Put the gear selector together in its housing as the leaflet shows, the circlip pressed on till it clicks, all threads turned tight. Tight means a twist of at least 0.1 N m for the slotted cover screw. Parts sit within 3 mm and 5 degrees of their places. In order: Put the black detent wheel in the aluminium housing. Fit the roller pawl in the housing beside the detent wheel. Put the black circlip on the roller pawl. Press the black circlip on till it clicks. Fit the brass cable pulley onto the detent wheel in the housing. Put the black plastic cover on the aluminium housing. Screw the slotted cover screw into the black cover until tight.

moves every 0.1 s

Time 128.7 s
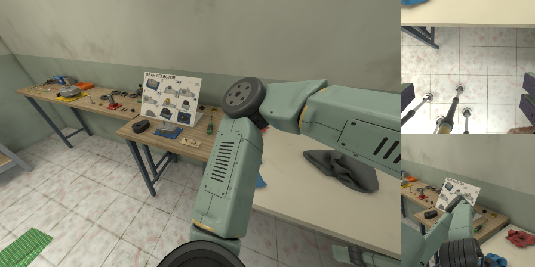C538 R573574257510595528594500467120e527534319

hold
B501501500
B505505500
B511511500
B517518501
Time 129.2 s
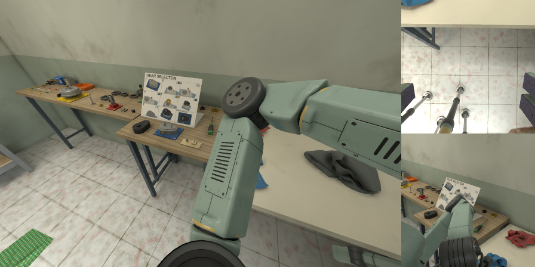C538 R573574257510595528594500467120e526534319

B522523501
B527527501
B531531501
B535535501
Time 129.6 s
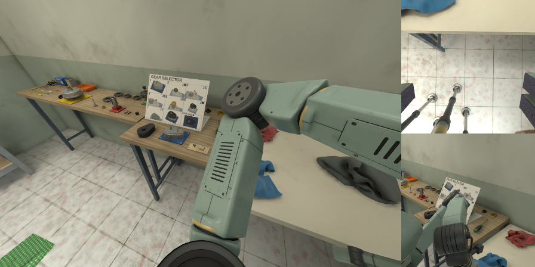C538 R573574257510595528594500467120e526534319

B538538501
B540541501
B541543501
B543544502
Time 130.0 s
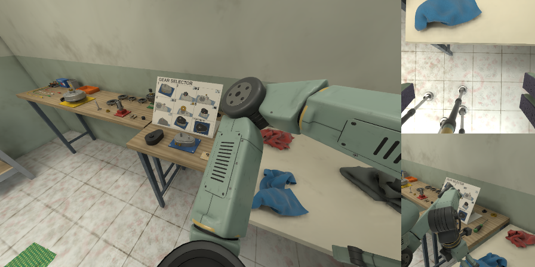C538 R573574257510595528594500467120e526534319

B543544502
B542543501
B541542501
B539540501
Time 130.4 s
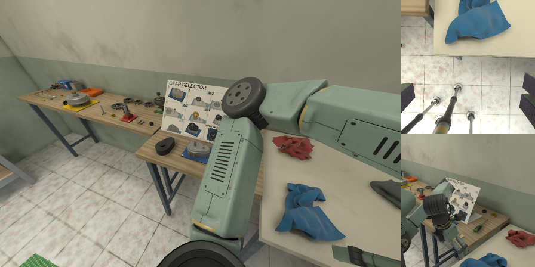C538 R573574257510595528594500467120e527534319

B537537501
B534534501
B530530501
B525526501
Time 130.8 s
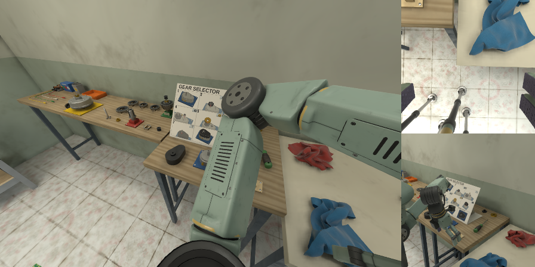C539 R573574257510596528594500467120e527534319

B520521501
B515515501
B509509500
B504504500
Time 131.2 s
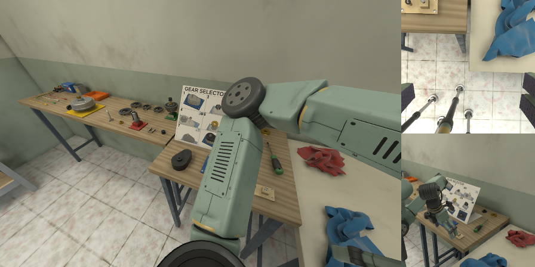C539 R573574257510596528594500467120e527534319

B507501500
B517501500
B530503500
B543505501
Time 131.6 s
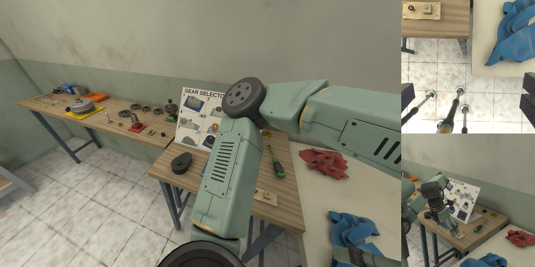C538 R573574257510595528594500467120e526534319

B552506501
B559507500
B564507500
B567507501
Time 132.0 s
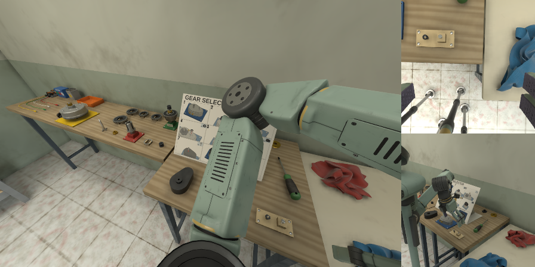C538 R573574257510595528594500467120e527534319

B566507501
B562507500
B556506500
B546505500
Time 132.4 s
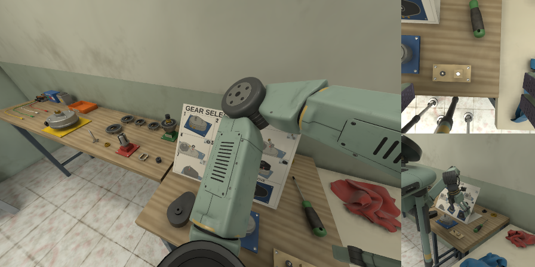C539 R573574257510596528594500467120e527534318

B537504500
B525503500
B512501501
hold
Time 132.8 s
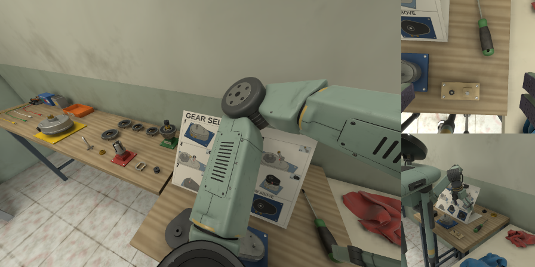C539 R573574257510596528594500467120e527534319

hold
hold
hold
hold
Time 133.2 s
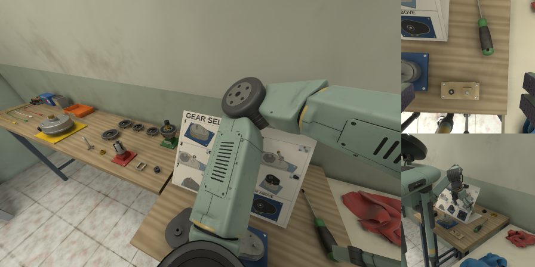C538 R573574257510595528594500467120e527534319

hold
R501496507498498498500
R502492517495496495460
R504484531492493489460e460515519
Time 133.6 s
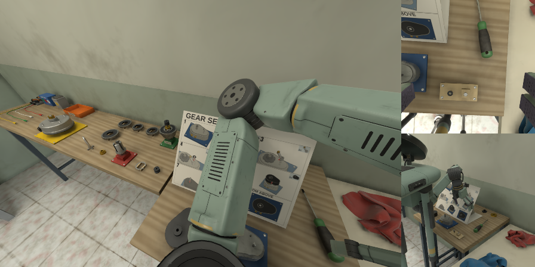C538 R573572261512596525595496469119e523536322

R506478542491490485460e444515520
R506474550493488483460e439514515
R506473553496487483460e441509508
R507472555498485487460
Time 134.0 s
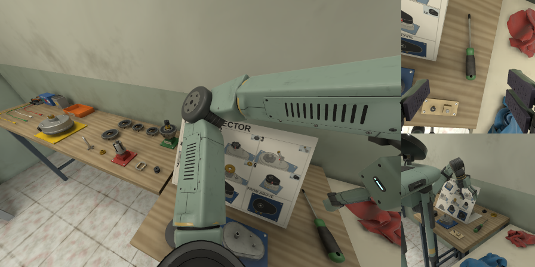C538 R576562280531593519595471486088e499542328

R507470557499484491460
R507472558500484495460
R506473560502483496464e488495496
R507479560502483496500e492497497
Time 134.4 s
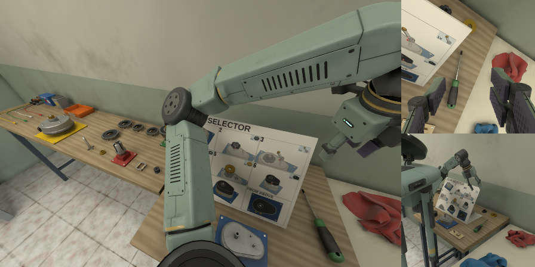C538 R578550305535590526592462509052e489541327

R508486560502483495500e493500499
R508494561502484494500e494502500
R508500561502484495500e496505502
R508508557499484497500
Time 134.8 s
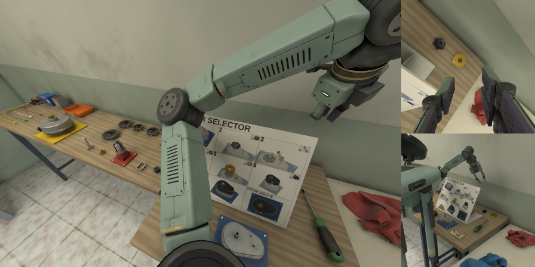C538 R581547331534587535585455529034e487542327

R507517551495484499500
R505532539489484503500
R503546527483484508500
R502557517479484512500e519507505
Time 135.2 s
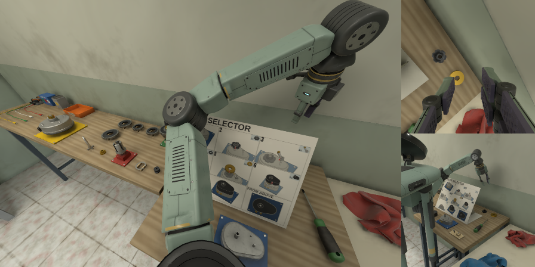C538 R583559348522593528576466555034e491546329

R500561511478484514500
R499560507481484512500e517510505
R499557505486485509500e510510504
R499546503492488505500e502509503
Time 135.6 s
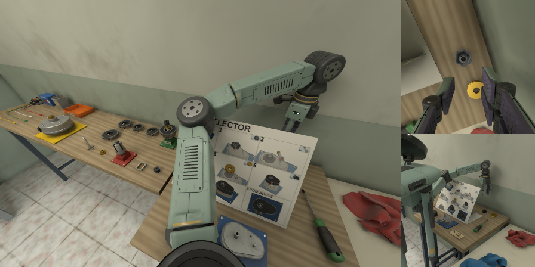C538 R582584352502600503564496576034e497550331

R500533501497493502500e500512504
R500521500499497501500e498510503
R500512500500499500500
R500506500
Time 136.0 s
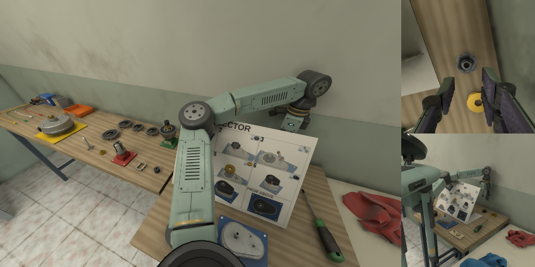C538 R582594352500600500559500581034e497554332

R500503500
hold
R500501500
hold
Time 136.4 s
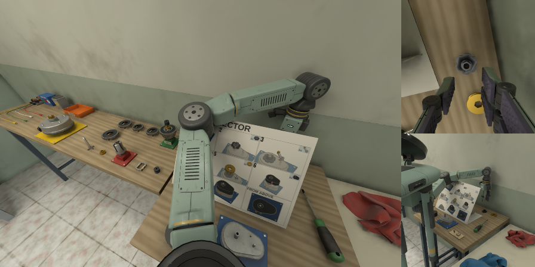C538 R583595352500600500559500581034e497554332

hold
hold
Re498485495
Re497473491
Re498468488
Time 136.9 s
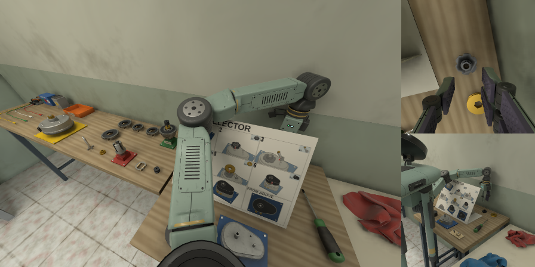C538 R583595352500600500559500581034e496549330

Re499469487
Re501469485
Re503469484
Re504473485
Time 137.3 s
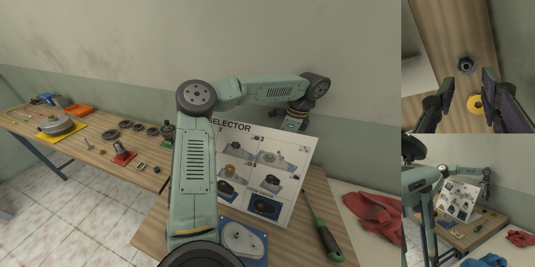C538 R582595352500600500559500581034e497535324

hold
hold
hold
hold
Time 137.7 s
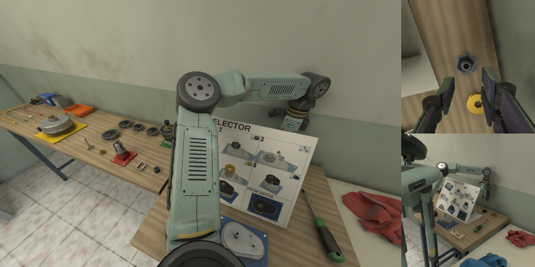C538 R583595352500600500559500581034e497532322

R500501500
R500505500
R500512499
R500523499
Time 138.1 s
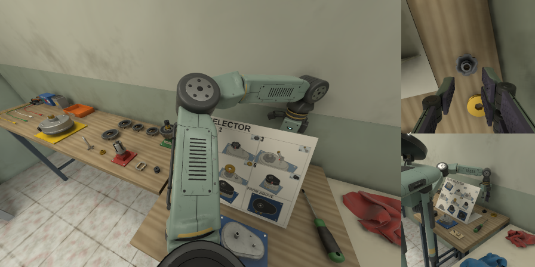C538 R583598352500600500559500581034e497533323

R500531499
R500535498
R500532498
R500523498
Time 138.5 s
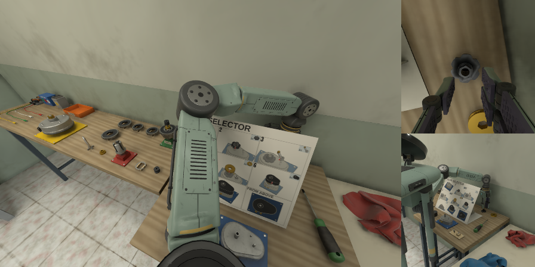C538 R582612352500600500559500581034e497538326

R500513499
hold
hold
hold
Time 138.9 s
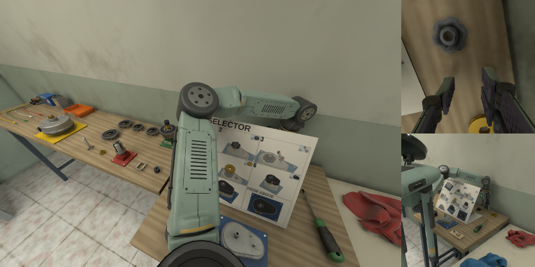C538 R583614351500600500559500581034e497539326

hold
R498500500500499500500
R494500501
R489500503500498500500
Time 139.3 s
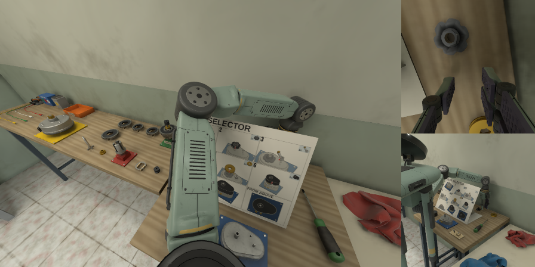C538 R581614352500600500558500581034e496539326

R481499505499497500500
R475499506499496500500
R474499506500496500500
R477499505500496500500
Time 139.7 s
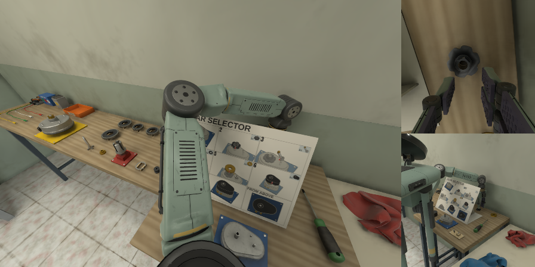C538 R571614354500600500554500584034e488537325

R482499505500497500500
R489500503
R495500502
hold
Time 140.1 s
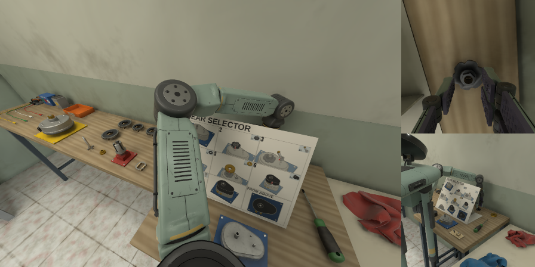C538 R567614355500600500552500585034e484536323

R500500500
hold
hold
Re504489495
Re507483492
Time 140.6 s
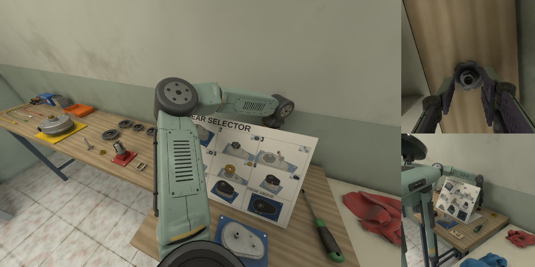C538 R567614355500600500552500585034e484535323

hold
R500500500500499500500
hold
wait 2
R500501500
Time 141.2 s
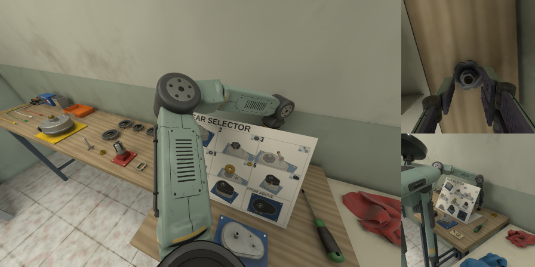C538 R567614355500600500551500586034e485532321

R499504500
R499508500
R499511500
R500512500
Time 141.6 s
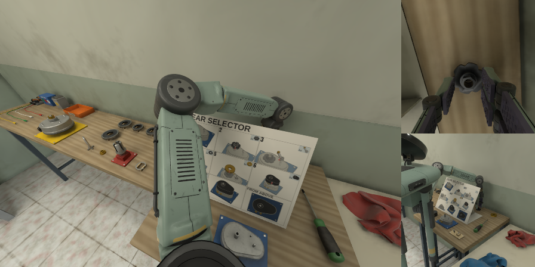C538 R567617355500600500551500586034e485533322

R500509500500500500479
R500505500
hold
hold
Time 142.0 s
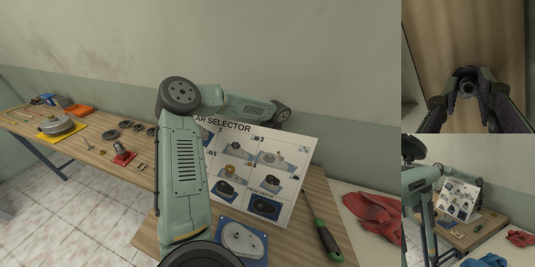C538 R567619355500600500551500586023e486534323

hold
hold
hold
hold
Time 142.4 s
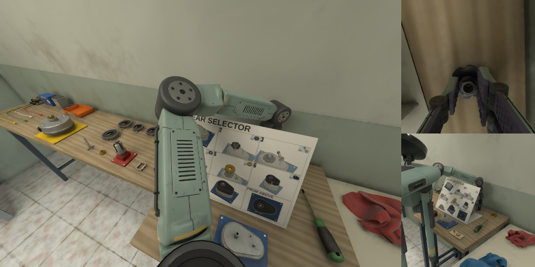C538 R567619355500600500551500586022e486534323

hold
hold
R500495500e498502500
R500488500e496503501
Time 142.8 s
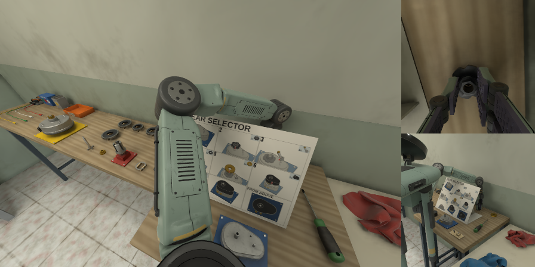C538 R567619355500600500551500586022e485535323

R500475500500501500500e492505501
R500462499e491507502
R501450499500501500500e491513505
R501441500501501500500e495518508
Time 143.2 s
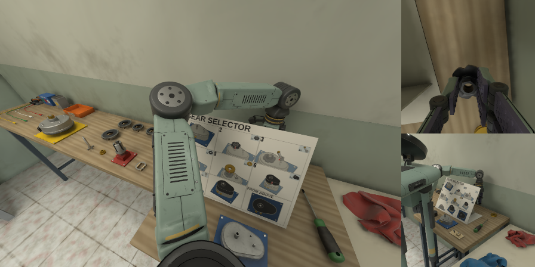C538 R567600355501600500553499585022e482538324

R500437500502502499500e498519509
R498435499505502497500e498503501
R498435496511502494500e490489492
R497434493517502490500e482488489
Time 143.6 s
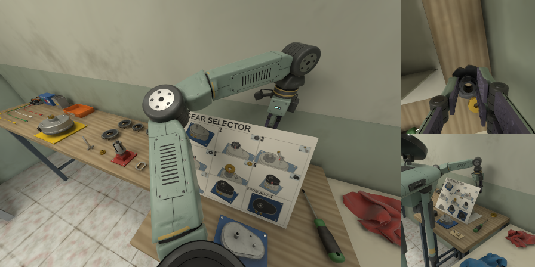C538 R566573354507599512555486582022e479539324

R496436491521502488500e474486484
R494438489522502487500e468478475
R490450481518502490500
R486463471512502493500
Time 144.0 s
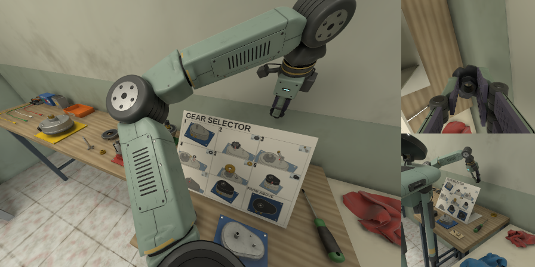C538 R563549347523589539552455572022e467532315

R480480460504502497500
R475492451498502501500
R472504447495502504500
R473517450492502506500e483506494
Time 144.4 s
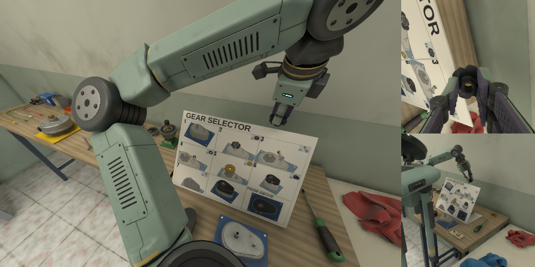C538 R552547327524590538554456571022e457530308

R476533455488502508500e486512500
R479544461487502508500e489515503
R482549466489502507500e487518503
R484546471492502505500e487518503
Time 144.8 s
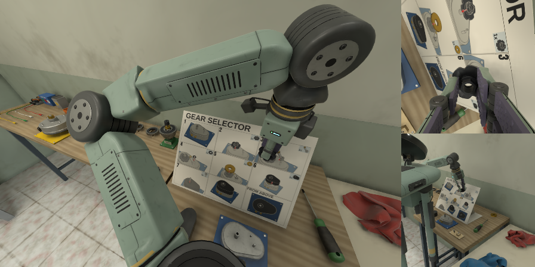C538 R544565311516596524560471575022e451536308

R489535479e490514501
R493523486498501501500
R496511493
hold
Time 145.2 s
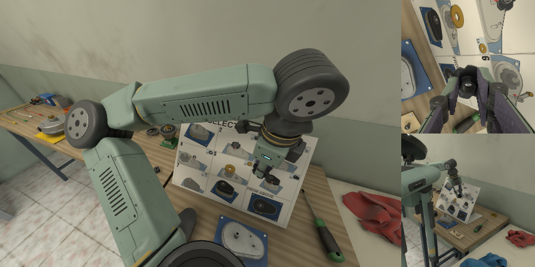C538 R541573306515597521561474575022e447540307

R500500500
hold
B499500500
B493503500
B483509500
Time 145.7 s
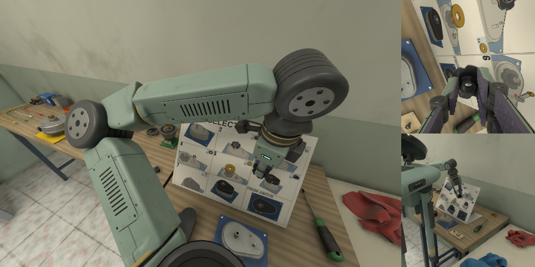C539 R541573306514597521561475575022e447540307

B471515500
R499498498500500500500 B461521500
B451526500
B445529499
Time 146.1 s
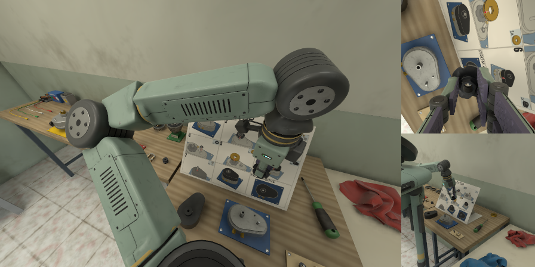C539 R542573306514597520561475575022e447540307

B444529499
B443529499
R500500500 B446528500
B451526500
